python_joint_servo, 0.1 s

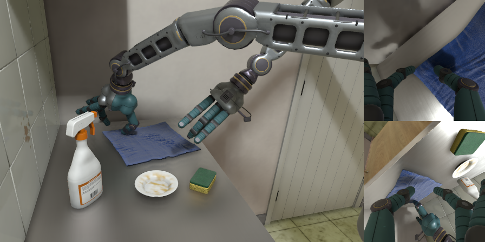R joints -24 68 11 93 -30 -1 -74, 654 429 102, 21 61 -77, -67 66 34, 58, tips 0 -45 232, 37 164 206, 0 42 234, -37 164 207. L joints 33 70 1 38 0 39 3, 955 654 45, 47 -3 -88, -67 -66 -33, 58, tips 0 45 232, 37 -164 207, 0 -42 234, -37 -164 207. Torso joints 262. Camera -133 973 553, 78 -48 -39, -50 -86 5
right.servo_j([-0.421, 1.183, 0.191, 1.631, -0.529, -0.009, -1.296])
right.gripper.move(0.058)
right.move_thumb(0.000, -0.045, 0.232)
right.move_index(0.037, 0.164, 0.206)
right.move_middle(0.000, 0.042, 0.234)
right.move_ring(-0.037, 0.164, 0.207)
left.servo_j([0.571, 1.216, 0.015, 0.667, 0.004, 0.678, 0.057])
left.gripper.move(0.058)
left.move_thumb(0.000, 0.045, 0.232)
left.move_index(0.037, -0.164, 0.207)
left.move_middle(0.000, -0.042, 0.234)
left.move_ring(-0.037, -0.164, 0.207)
torso.move(0.262)

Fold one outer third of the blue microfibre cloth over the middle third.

right.servo_j([-0.421, 1.182, 0.191, 1.632, -0.529, -0.010, -1.295])
right.move_thumb(0.000, -0.044, 0.232)
left.servo_j([0.569, 1.199, 0.014, 0.695, 0.003, 0.665, 0.058])
left.gripper.move(0.062)
left.move_thumb(0.000, 0.048, 0.232)
left.move_middle(0.000, -0.041, 0.234)
